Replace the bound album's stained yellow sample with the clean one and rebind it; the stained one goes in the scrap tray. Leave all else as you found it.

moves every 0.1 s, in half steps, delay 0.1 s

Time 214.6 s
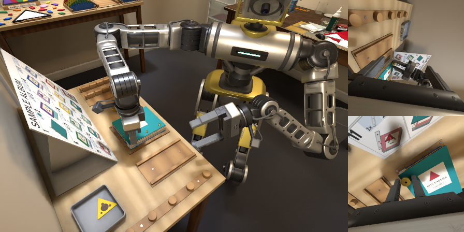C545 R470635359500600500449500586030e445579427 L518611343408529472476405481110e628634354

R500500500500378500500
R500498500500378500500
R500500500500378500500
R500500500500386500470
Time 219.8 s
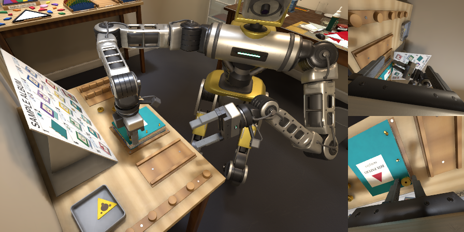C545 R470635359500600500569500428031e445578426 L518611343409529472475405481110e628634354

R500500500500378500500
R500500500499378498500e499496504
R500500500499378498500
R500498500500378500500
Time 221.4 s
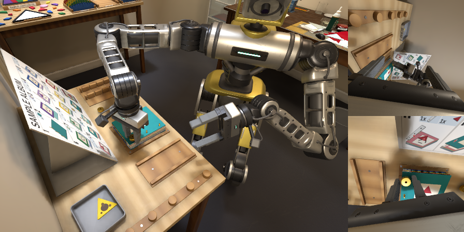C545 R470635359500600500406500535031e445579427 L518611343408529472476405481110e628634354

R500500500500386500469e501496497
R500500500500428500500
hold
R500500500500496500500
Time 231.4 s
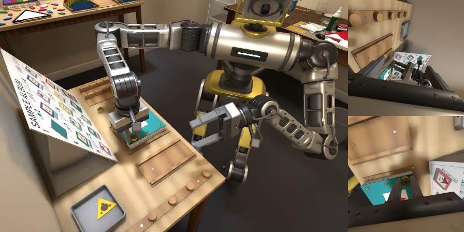C545 R470635359500600500421500439023e445578427 L518611343408529472476405481110e628634354

hold
R500500500500500500510
R500500500500500500507
hold
hold
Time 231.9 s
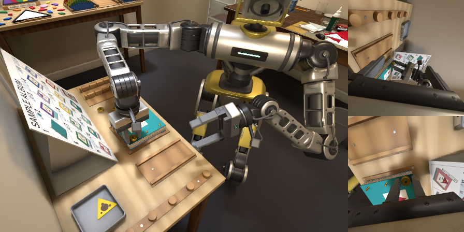C545 R470635359500600500420500439030e445578427 L518611343408529472476405481110e628634354

R500500500500492500500
R500500500500452500500
R500500500500408500500
R500500500500386500500
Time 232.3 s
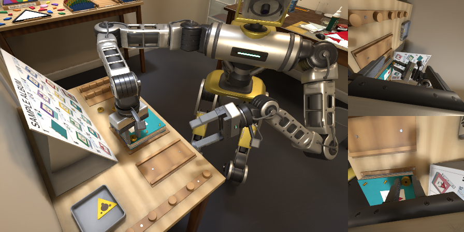C545 R470635359500600500445500416030e445578427 L518611343408529472476405481110e628634354

R500500500500382500500
R500500500500382500500e501494497
R500500500500382500500
R500498500500380500500
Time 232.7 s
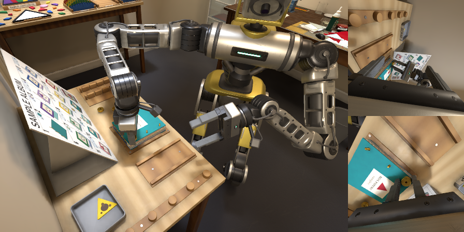C545 R470635359500600500529500404030e445578427 L518611343408529472476405481110e628634354

R500500500500380500500
R500500500500382500500
R500500500500382500500
R500500500500380500500e501494502
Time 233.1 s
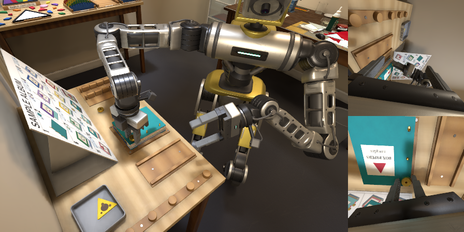C545 R470635359500600500592500460030e445579427 L518611343408529472476405481110e628634354

R499500498499380498500
R499500498499382498500
R500500500500382500500
R501500502498382501500
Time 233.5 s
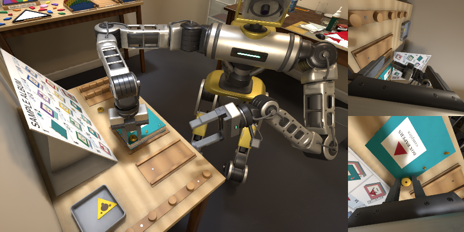C545 R470635359500600500589500545030e445578426 L518611343409529472475405481110e628635354

R500500500500380500500
R500500500500380500500e500496500
R500500500500382500500
R500500500500382500500
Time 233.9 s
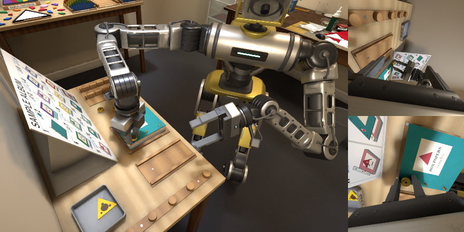C545 R470635359500600500523500597030e445578427 L518611343408529472476405481110e628634354

R500502500500382500500
R500500500500382500500
R500500500500390500469e501494502
R500500500500430500500
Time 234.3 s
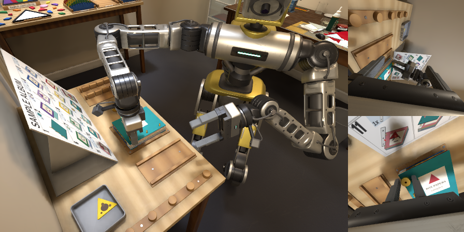C545 R470635359500600500442500581024e445578427 L518611343409529472475405481110e628635354

R500498500500472500500
hold
R500500500500508500500
R500500500500550500500
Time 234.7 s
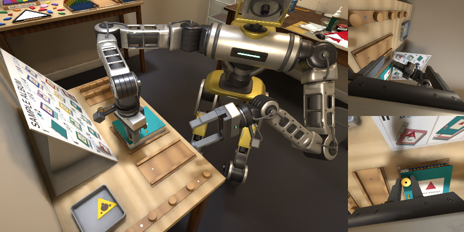C545 R470635359500600500434500575024e445578427 L518611343409529472475405481110e628635354

R500500500500594500500
R500500500500614500500
R500500500500618500500
R500500500500618500500e500496500
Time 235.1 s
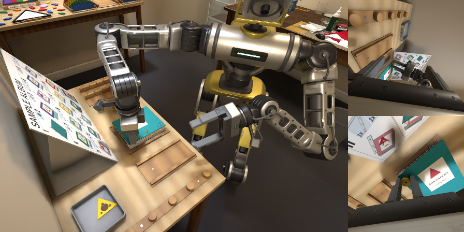C545 R470635359500600500504500600024e445579427 L518611343408529472476405481110e628635354

R500500500500618500500
R500500500500618500500
R500500500500620500500
R500500500500620500500
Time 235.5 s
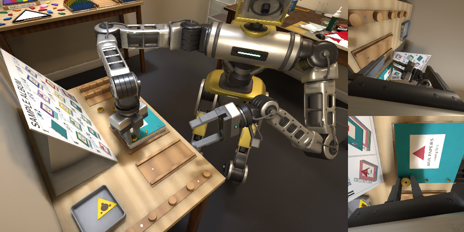C545 R470635359500600500579500562024e445579427 L518611343408529472476405481110e628634354

R500500500500620500500e501494502
R500500500500618500500
R500500500500618500500
R500500500500620500500
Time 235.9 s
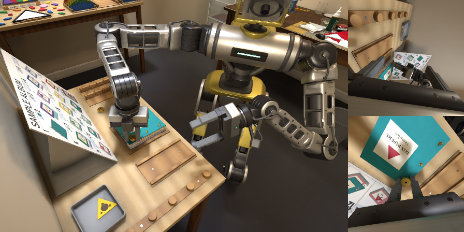C545 R470636359500600500595500469024e445578427 L518611343409529472475405481110e628635354

R500500500500620500500
R500500500500620500500e500496500
R500500500500620500500
R500500500500622500500
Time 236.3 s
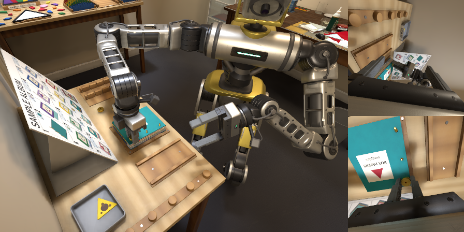C545 R470635359500600500547500412024e445578427 L518611343408529472476405481110e628634354

R500500500500620500500
R500500500500620500500e501496497
R500500500500622500500
R500500500500622500500
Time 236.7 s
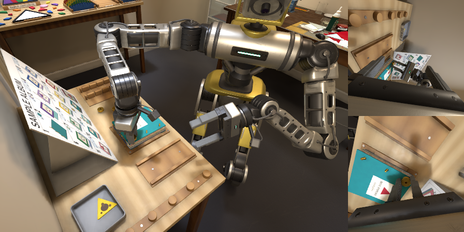C545 R470635359500600500464500407024e445578427 L518611343408529472476405481110e629634354

R500500500500614500500
R500500500500572500500
R500500500500530500500
hold
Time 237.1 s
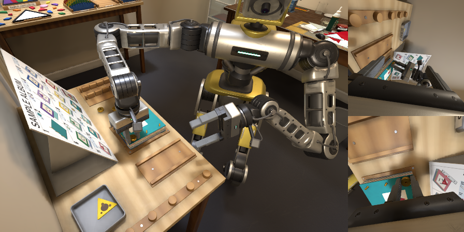C545 R470635359500600500421499439024e445578427 L518611343408529472475405481110e629634354

hold
R500500500500502500516
hold
hold
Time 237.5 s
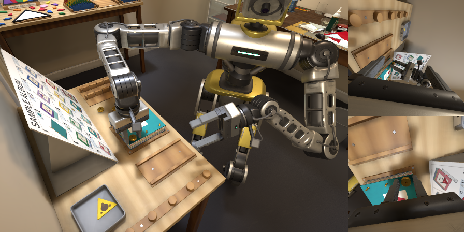C545 R470636359500600500420499440040e445578427 L518611343408529472476405481110e629634354

hold
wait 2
R500486500500454500500
R496470506500408500500e500488506
R480466522500388500500e496490529
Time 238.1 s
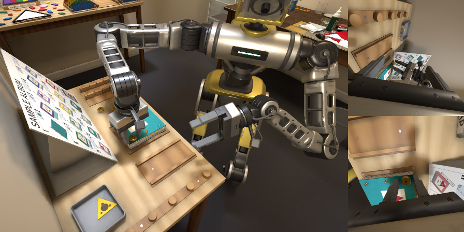C545 R470632359500600500444499417040e445577427 L518611343409529472475405481110e629634354

R462472543500388500500e494496553
R447484559500388500500e494502572
R440496568500388500500
R436502572500388500500
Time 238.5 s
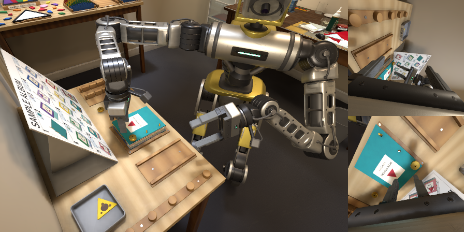C545 R460629371500600499522499402040e444578441 L518611343408529472476405481110e628634354

R436504570500388500500
R438504569501388502500
R440504568501390502500
R441510568500392500500
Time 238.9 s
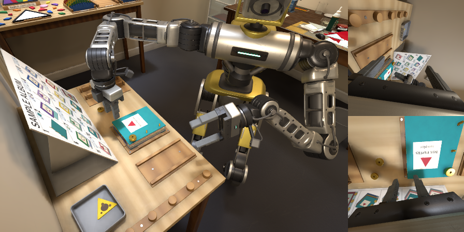C545 R446629386500600499586500449040e446580458 L518611343408529472476405481110e628634354

R441518566500392500500
R443526561500392500500e520508550
R449532554501390502500e519510542
R460530544501388502500e515508531
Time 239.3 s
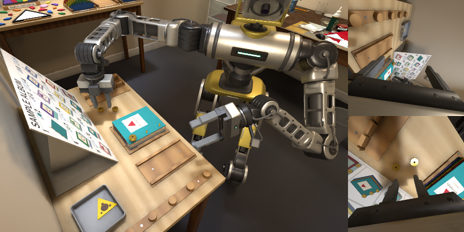C545 R434635399500600500597500526040e450582469 L518611343409529472475405481110e628635354

R473522531500390500500e512504521
R485512516500424500500
R494506506500468500500
hold
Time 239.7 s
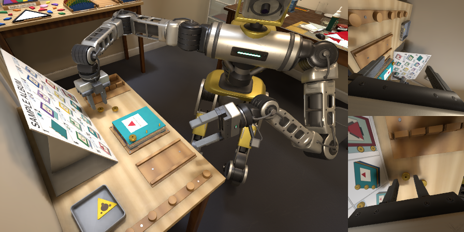C545 R431638403500600500569500572040e451582472 L518611343408529472476405481110e628634354

hold
R502512499
R501524497
R501526497
